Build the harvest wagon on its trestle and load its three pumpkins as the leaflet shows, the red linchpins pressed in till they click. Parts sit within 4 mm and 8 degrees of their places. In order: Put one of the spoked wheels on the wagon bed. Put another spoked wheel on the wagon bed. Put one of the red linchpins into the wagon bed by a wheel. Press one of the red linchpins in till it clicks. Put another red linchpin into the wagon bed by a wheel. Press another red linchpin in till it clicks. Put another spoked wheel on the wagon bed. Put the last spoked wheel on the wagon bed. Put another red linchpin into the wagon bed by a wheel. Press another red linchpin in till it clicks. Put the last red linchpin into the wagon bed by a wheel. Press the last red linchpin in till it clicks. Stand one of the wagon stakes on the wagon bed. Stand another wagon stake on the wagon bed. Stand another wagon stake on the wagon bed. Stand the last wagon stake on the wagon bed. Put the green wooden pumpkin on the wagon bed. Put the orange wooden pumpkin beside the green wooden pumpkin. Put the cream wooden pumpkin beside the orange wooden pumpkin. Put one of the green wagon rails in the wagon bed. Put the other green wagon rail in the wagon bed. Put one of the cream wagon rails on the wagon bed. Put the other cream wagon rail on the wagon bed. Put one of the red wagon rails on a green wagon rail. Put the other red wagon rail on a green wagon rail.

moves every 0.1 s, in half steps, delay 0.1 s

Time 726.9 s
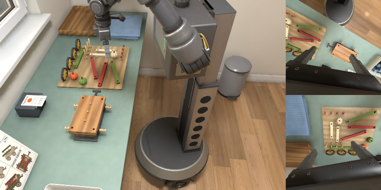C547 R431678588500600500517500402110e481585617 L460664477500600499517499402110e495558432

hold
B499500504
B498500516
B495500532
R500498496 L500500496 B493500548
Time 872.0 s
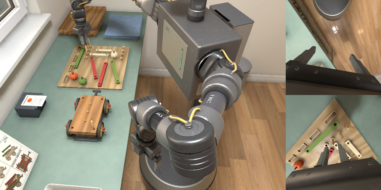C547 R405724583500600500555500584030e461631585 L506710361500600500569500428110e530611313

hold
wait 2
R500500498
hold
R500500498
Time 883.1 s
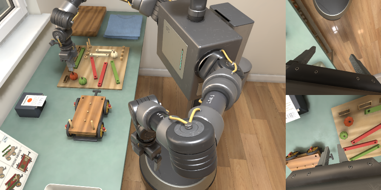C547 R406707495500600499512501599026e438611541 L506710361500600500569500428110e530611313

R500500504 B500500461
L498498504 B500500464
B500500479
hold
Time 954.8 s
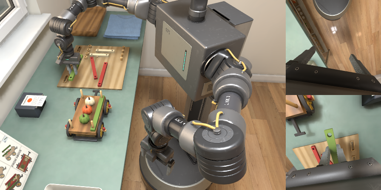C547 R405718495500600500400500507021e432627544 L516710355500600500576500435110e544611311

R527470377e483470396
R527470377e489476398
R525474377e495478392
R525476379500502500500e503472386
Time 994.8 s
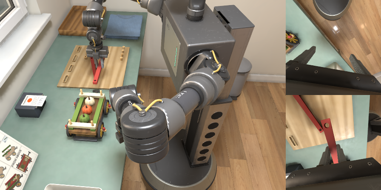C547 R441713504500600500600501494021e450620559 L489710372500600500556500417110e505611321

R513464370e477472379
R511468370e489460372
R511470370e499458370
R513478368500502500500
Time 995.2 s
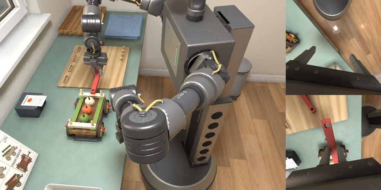C547 R444706478500600500600500494021e445612533 L489710372500600500556500417110e505611321

R513484368
R513504378
R511520394
R506538432
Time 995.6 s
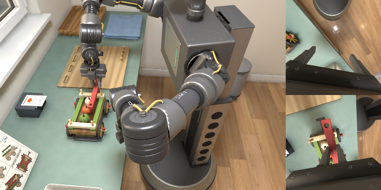C547 R446703451500600501600500493021e447610507 L490710372500600500556500417110e505611321

R503542468
R500530494
R500512502
hold
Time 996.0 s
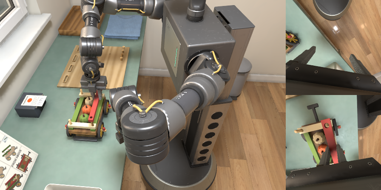C547 R447710441500600501600500493021e447616497 L489710372500600500556500417110e505611321

hold
hold
R498510500500502500500e502498494
R498518500e500506494
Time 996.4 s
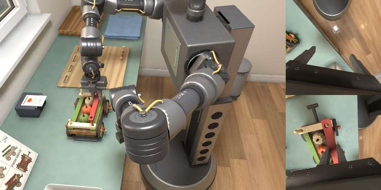C547 R447710442500600500600500493021e447617498 L490710372500600500556500417110e506611321

R500522500500502500500
R500520500
hold
hold
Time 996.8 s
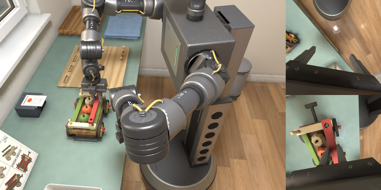C547 R447715442500600500600500491021e447619497 L490710372500600500556500417110e505611321

hold
hold
hold
R500514500
R500526500
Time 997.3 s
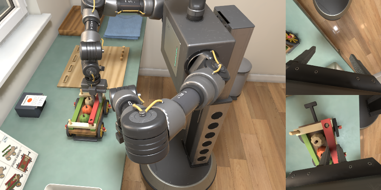C547 R447715441500600500600500492021e447619497 L490710372500600500556500417110e505611321

R502532500
R500528502
R500518502
hold
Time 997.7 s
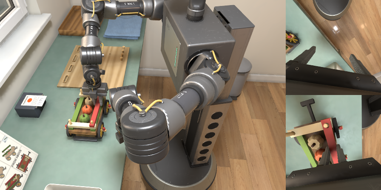C547 R447721442500600500600500492021e447623496 L489710372500600500556500417110e505611321

hold
R500500500502500500510
R500500500502500500508
hold
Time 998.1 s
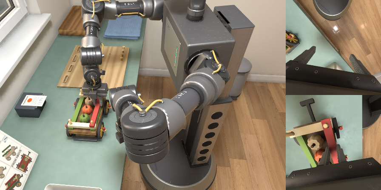C547 R447721442500600501600500492028e447624496 L490710372500600500556500417110e505611321

hold
hold
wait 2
R500476500
R500452506
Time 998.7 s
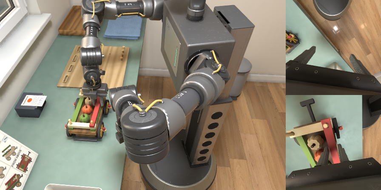C547 R447721442500600501600500492029e447624495 L490710372500600500556500417110e505611321

R493438532498498500500
R484440564498494500505e494446568
R474460597500490500500
R469484619500488500500
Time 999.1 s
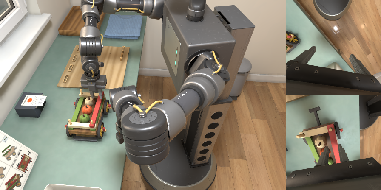C547 R446711447500600500600500493029e446615503 L490710372500600500556500417110e505611321

R467504627500488500500
R467514629500490500500
R469520627500488500500e505504614
R469522627500488500500
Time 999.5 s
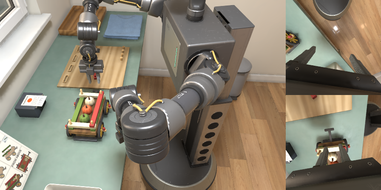C547 R439710473499600500600501501034e445613527 L489710372500600500556500417110e506611321

R469520627500488500500
R469522625500488498500
R467522627502488500500e528512597
R467524627502488500500e532510591
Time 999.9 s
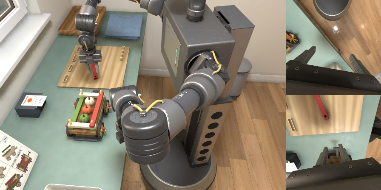C547 R433714498500600499599500510034e448616551 L490710372500600500556500417110e506611321

R467522625500490500500e536526593
R469522625500490500500e540536593
R469526627500488502500e540530579
R469532625500488502500e540536571
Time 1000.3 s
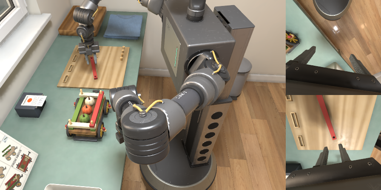C547 R426719524500600499598500518034e456620570 L490710372500600500556500417110e506611321

R471540613500490500500e531542553
R476550597502490500500
R482552562
R491548530
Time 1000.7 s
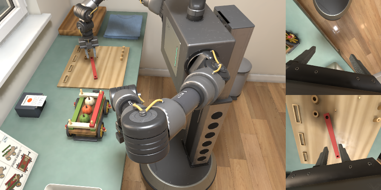C547 R420727548500600499597500526034e462628581 L490709372500600500556500417110e505611321

R498528506
hold
hold
hold
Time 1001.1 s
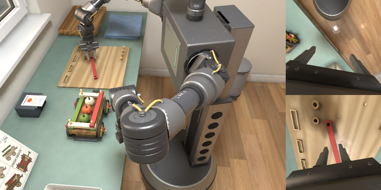C547 R419734552500600500596500527034e462632582 L489710372500600500556500417110e505611321

hold
R498520500
R498538500500498500500
R500550500
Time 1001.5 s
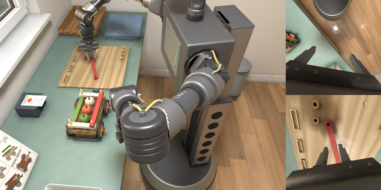C547 R419735552500600500596500527034e462632581 L490710372500600500556500417110e505611321

R498550500e494542494
R500546500
R502540500
R500524500
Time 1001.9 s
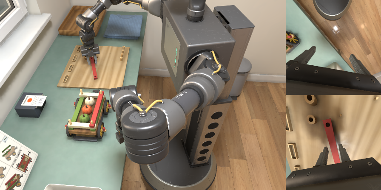C547 R419745552500600500596500528034e461640580 L489710372500600500556500417110e506611321

hold
hold
R500498500500500500466
hold
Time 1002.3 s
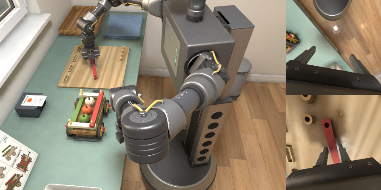C547 R419748552500600500596500528034e460642579 L490710372500600500556500417110e506611321

R500500500
hold
hold
hold
R500474498
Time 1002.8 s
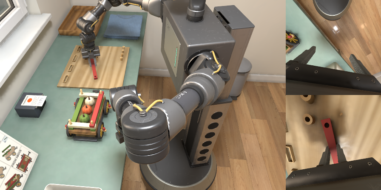C547 R419748552500600500596500528021e460642579 L490710372500600500556500417110e506611321

R500444494
R501410480500502500500
R503392462500504500500
R502390436500506500500e490438484
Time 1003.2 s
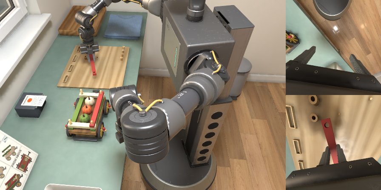C547 R419735549499600500596501527021e462636581 L489710372500600500556500417110e506611321

R502402414500508498500e479442465
R503418392500510498500e467450445
R503434382500510498500
R503446374500512498500e458458415
